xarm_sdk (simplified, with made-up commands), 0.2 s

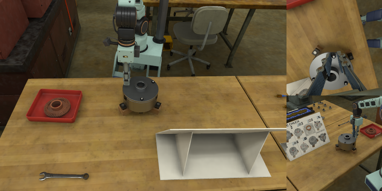R 449 33 1003, 0 0 -100, -99 -12 0, 20. Base. Camera 1079 175 1583, -68 -7 -73, -16 99 6
arm.set_servo_cartesian([449.3, 33.3, 1003.2, -179.8, 0.2, -83.0])
arm.set_gripper_position(126)
base.move(0.0, 0.0, 0.0)

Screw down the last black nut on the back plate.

arm.set_servo_cartesian([449.3, 33.4, 1002.2, -179.8, 0.2, -56.5])
